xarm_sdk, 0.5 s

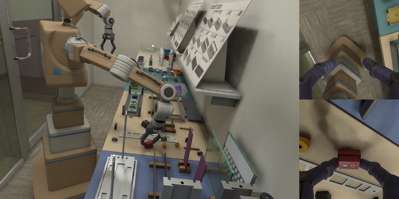R 291 -607 29, 0 31 -95, -100 2 0, 28, tips 0 -23 145, 0 22 146. L 346 235 283, 0 0 -100, 71 -70 0, 45, tips 0 31 146, 0 -31 146. Base. Camera -169 -1300 627, 48 78 -40, 87 -48 12
right.set_servo_cartesian([290.7, -607.0, 29.2, 179.8, 17.9, -91.1])
right.set_gripper_position(190)
right.move_thumb(0.0, -22.8, 145.0)
right.move_index(0.0, 22.0, 145.5)
left.set_servo_cartesian([345.9, 234.7, 282.7, 179.8, -0.1, 45.4])
left.set_gripper_position(306)
left.move_thumb(0.0, 31.3, 145.9)
left.move_index(0.0, -30.7, 146.5)
base.move(0.0, 0.0, 0.0)

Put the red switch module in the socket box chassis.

right.set_servo_cartesian([299.3, -581.8, 82.2, 179.9, 17.8, -91.1])
right.set_gripper_position(89)
right.move_thumb(0.0, -8.9, 139.9)
right.move_index(0.0, 0.7, 137.3)
left.set_servo_cartesian([345.9, 234.6, 282.8, 179.7, -0.1, 45.4])
left.set_gripper_position(305)
left.move_thumb(0.0, 31.4, 145.9)
left.move_index(0.0, -31.2, 146.5)
base.move(0.2, 0.2, 0.0)
